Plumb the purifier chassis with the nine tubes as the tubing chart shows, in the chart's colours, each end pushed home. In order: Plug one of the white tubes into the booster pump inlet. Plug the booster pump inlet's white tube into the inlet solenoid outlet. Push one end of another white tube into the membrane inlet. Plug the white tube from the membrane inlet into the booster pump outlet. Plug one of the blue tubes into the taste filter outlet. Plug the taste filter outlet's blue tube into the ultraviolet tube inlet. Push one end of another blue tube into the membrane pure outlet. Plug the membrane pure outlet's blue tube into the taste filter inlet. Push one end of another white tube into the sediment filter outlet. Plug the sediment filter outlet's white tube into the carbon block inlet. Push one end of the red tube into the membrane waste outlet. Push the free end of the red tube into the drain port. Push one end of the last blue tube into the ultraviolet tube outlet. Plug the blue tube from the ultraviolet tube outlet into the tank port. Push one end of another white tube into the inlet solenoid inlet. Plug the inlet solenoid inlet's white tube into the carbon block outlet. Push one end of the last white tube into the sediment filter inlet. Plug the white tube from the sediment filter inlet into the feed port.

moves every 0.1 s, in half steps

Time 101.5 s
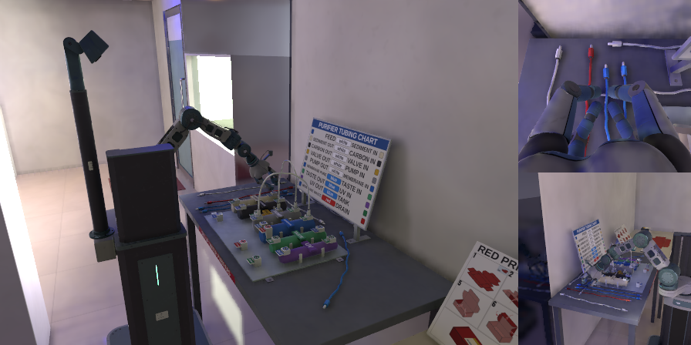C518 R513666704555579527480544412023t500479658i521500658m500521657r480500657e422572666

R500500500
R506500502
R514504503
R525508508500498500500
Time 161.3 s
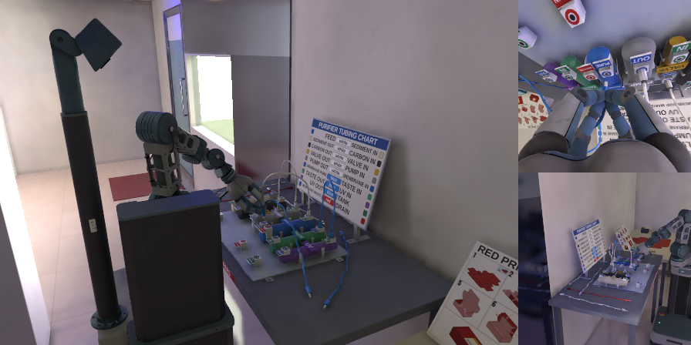C518 R499644578564576504550454574005t500490658i510500659m500514659r487500658e423555529

hold
hold
hold
hold
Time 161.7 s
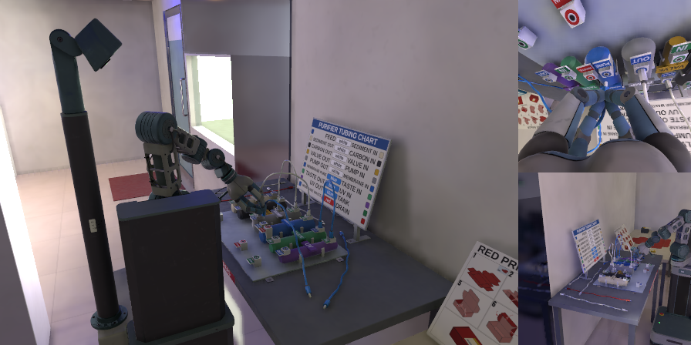C518 R499644578564577504550454574005t500490658i510500659m500514659r487500658e423555529

R499502502497500497500
R497506503494500493500
R495508507493500491500e493498534
R495510507491500490500e491500539
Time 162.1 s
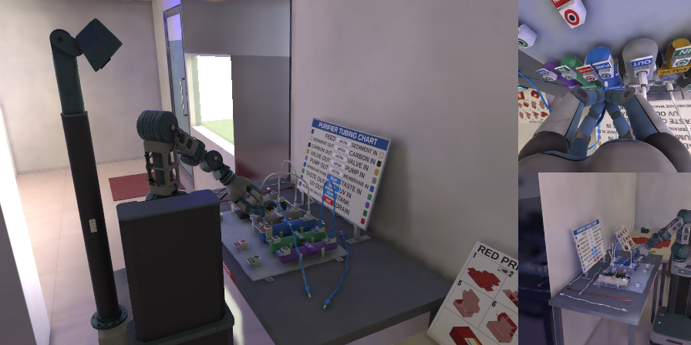C518 R499645579568573501548455576005t500490658i510500659m500514659r487500658e422555533

R497510503493500491500e494500536
R497512501495500491500e496500531
R498512499496500494500e499502523
R498512499e500502515
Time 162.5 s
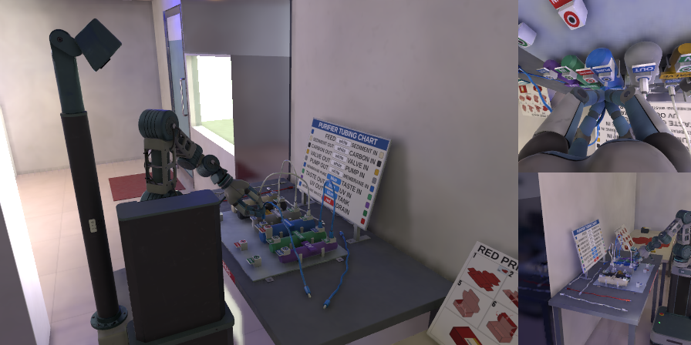C518 R498648579571570498545456577005t500490658i510500659m500514659r487500658e422555540

R500510500e500502511
R500510500e500502511
R500512500
R500512500
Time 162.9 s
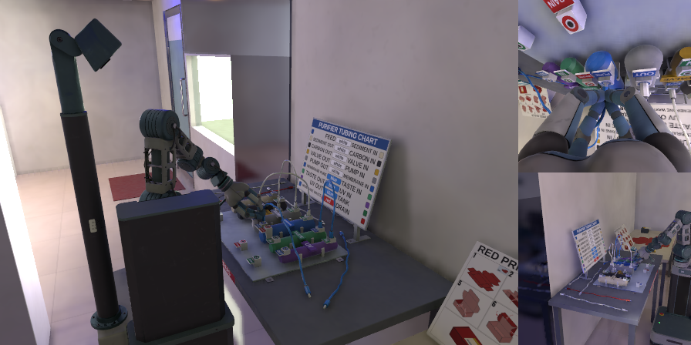C518 R498650579572570498545455577005t500490658i510500659m500514659r487500658e422555542

R500512500
R500512500
hold
R500500500500500500500
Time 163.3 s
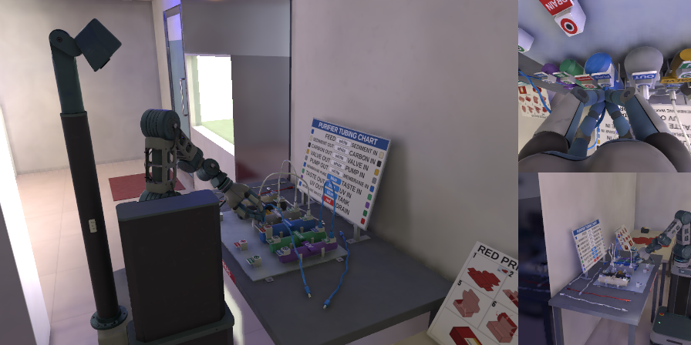C518 R498651579572569498545455577005t500490658i510500659m500514659r487500658e422556543

hold
hold
hold
hold
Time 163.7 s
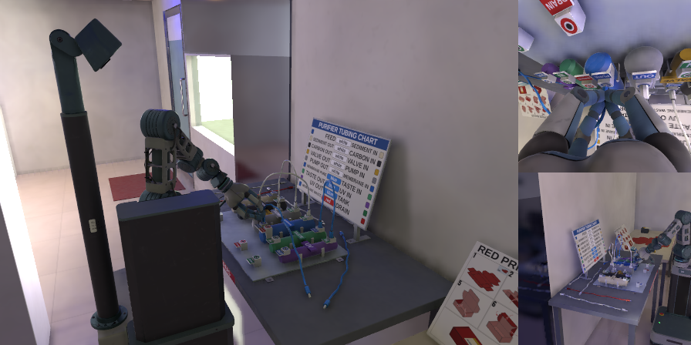C518 R498651579572569499545455577005t500490658i510500659m500514659r487500658e422556543

hold
hold
R501506498499500502500
R498510499
R498516499
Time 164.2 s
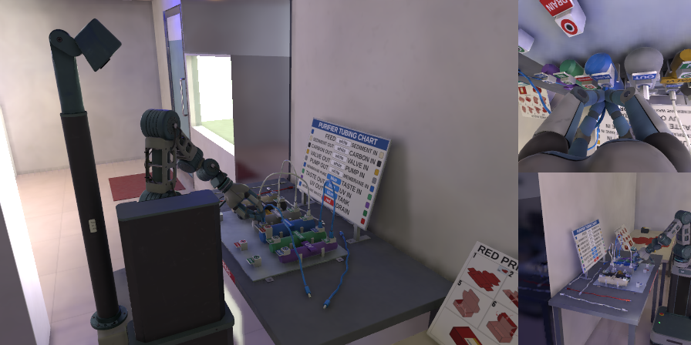C518 R498651579572570499545455577005t500490658i510500659m500514659r487500658e422556543

R498520499
R500522500
R500520500
R498516499
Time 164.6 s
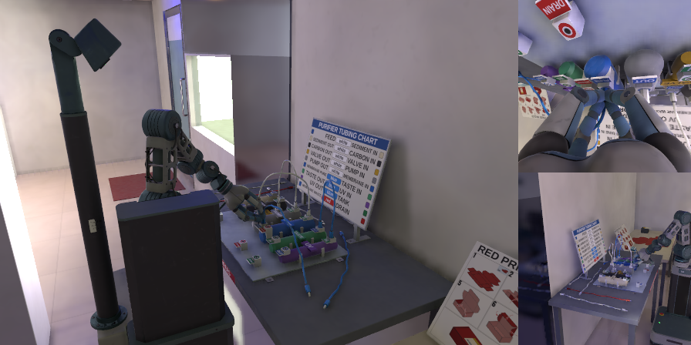C518 R498653579572569499545454577006t500490658i510500659m500515659r486500658e423556545

hold
hold
R502500501499500502500t500506497i490500495m500490495r509500496
R502498501499500504500t500501498i497500497m500495496r504500497
